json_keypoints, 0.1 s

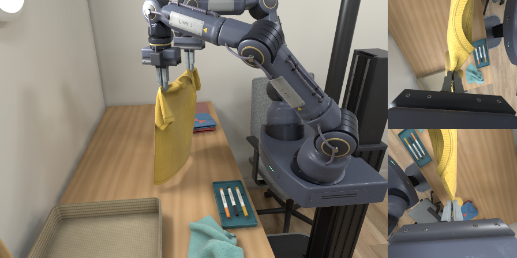R 440 -222 1196, 0 0 -100, 92 -40 0, 3. L 541 3 1195, 0 0 -100, -92 40 0, 4. Base. Camera 518 886 1473, -7 -89 -44, -100 9 -2
{"right": {"points": [440.0, -222.3, 1315.8, 429.1, -217.8, 1195.8, 450.4, -227.1, 1195.8]}, "left": {"points": [541.3, 3.5, 1314.9, 530.1, 7.8, 1195.0, 551.7, -1.6, 1194.9]}, "base": [0.0, 0.0, 0.000]}

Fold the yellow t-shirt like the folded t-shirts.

{"right": {"points": [439.9, -222.3, 1315.9, 430.3, -218.5, 1195.9, 449.2, -226.7, 1195.9]}, "left": {"points": [541.2, 3.5, 1315.0, 531.3, 7.4, 1195.0, 550.4, -0.9, 1195.0]}, "base": [0.1, -0.1, 0.000]}
